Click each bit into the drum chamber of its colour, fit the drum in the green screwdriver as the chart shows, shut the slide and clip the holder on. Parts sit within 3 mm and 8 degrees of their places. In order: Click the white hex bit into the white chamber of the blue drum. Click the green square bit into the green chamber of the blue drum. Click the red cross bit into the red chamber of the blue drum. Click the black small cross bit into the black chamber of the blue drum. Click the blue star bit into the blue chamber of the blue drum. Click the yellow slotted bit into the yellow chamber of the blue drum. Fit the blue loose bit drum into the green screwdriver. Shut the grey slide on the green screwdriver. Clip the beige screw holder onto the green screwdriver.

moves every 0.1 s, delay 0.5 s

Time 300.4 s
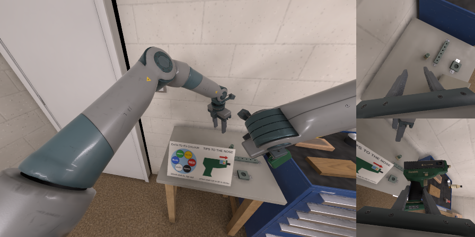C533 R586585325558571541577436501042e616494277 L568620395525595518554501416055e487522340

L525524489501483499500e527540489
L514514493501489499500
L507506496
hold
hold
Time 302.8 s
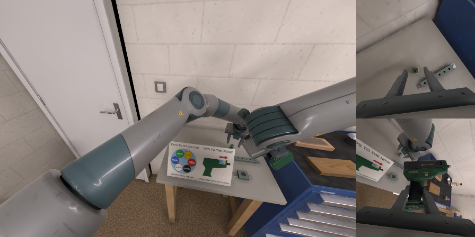C533 R586585325558571540577436501042e616494277 L590644389518594529585500447055e506548335

Re500498505 L500509501e504519496
hold
L498501499
hold
hold
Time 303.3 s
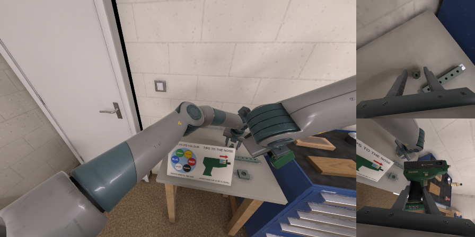C533 R586584324558571540577436501042e616492276 L591652391518594528584500446055e507561335

L499498498501500500460
L498498498501500500460
L498498498501500499460
L498498499500500499490
L498498499500500499490
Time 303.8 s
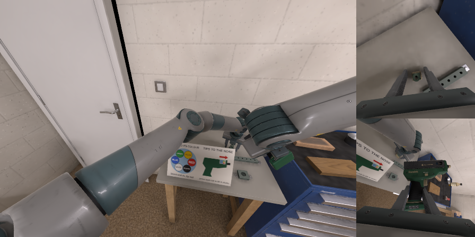C533 R586585324558571540577436501042e616494277 L591656392518594528584500446055e507564334

L498495499500500500490
R498497499500499499500 L498490499
R494496500499497496500 L498475499e496494503
R490494501498494493500 L497459498499501500500
R484491502497491489500 L493443498498501499500
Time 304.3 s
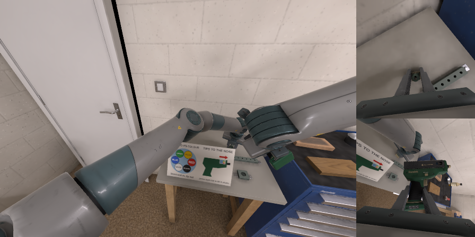C533 R586585324558571540577436501042e616494277 L591656392519594529584500446028e507564335

R480489503496488487500 L488434496496502499500
R478488503496486486500 L482429495494504498500
R477489504495486486500 L476429492491505497500
R478489504495486486500e466491512 L469432491489507496500
R478489504495486485500e466491511 L463435489486508496500
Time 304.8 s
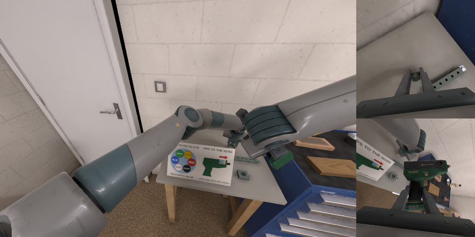C533 R584585325559569541574433505042e611492279 L591648392518594529584500446028e503558337

R477488504495486485500e466491510 L458439488484509495500
R477488504495486485500e467492509 L454440487483510495500
R477489504495486486500e468493508 L452442486482510494500
R477489504495486486500 L451442486482510494500
R477489503495486486500 L451443486482510494500
